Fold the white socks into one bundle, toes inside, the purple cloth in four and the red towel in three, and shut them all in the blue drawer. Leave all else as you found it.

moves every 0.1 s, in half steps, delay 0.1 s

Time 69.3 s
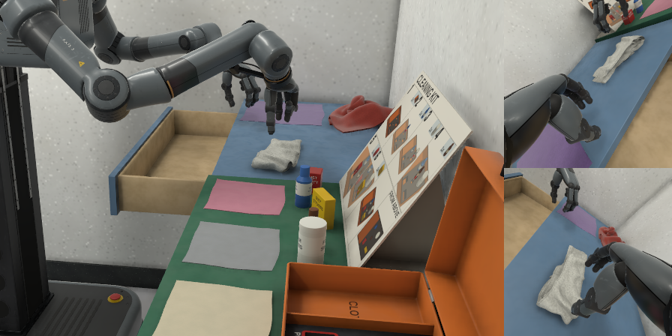C521 R521609602503600507537492593072t517502624i528591624m506591625r487541567e431584555 L499619681515598491418518555045t517484624i526422624m506422624r487459567e396592741

R506512511498496501500
R507526525494492502500
R511544545491484503500
R517562555488480502500
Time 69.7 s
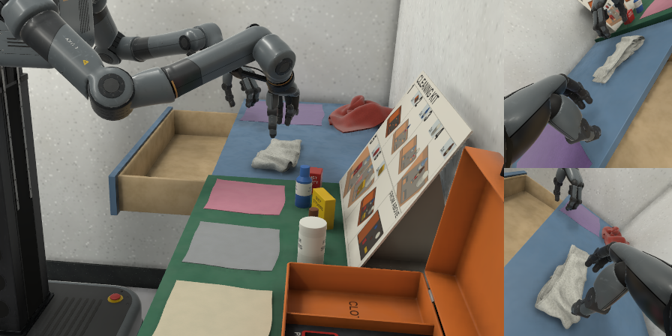C521 R523615607501600504531496595072t517502624i528591624m506591625r487541567e434582559 L499619681515598491418517555045t517484624i526422624m506422624r487459567e396592741

R517568554488482502500
R513564542492486501500
R507554525496490499500
R503546509
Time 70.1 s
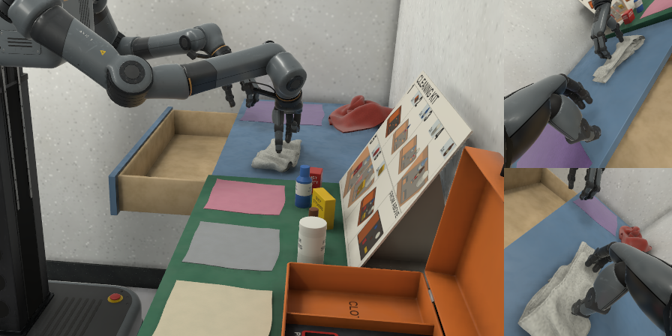C521 R526629616499600497520503598072t517502624i528591624m506591625r487541567e440578570 L500619681515598491418517555045t517484624i526422624m506422624r487459567e396592741

R501534502
R500520500
R500512500
R499510498
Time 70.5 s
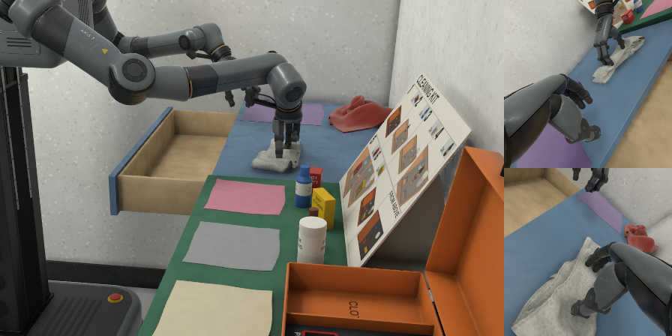C521 R526633617500600497519503598073t517501624i528591624m506591625r487541567e440578571 L499619681515598491418518555045t517484624i526422624m506422624r487459567e396592741

Rt500502500i500500501
hold
hold
Rt500502500m500499500
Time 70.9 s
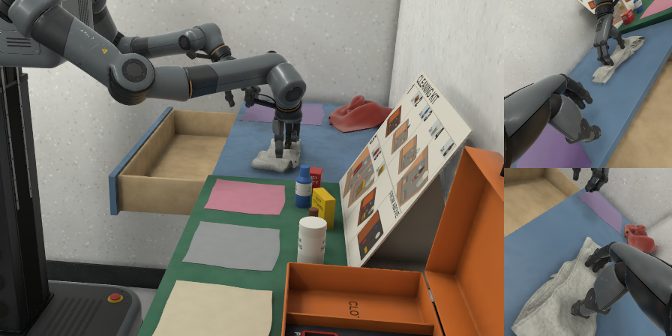C521 R526633616500600497519503598072t517502623i528591625m506591625r487541567e440579571 L499619681515598491418518555045t517484624i526422624m506422624r487459567e396592741

Rt500506500i500497500m500495500
hold
Rm500495500
Rt500506500i500497499m500495500
Rt500506500i500497500m500495500
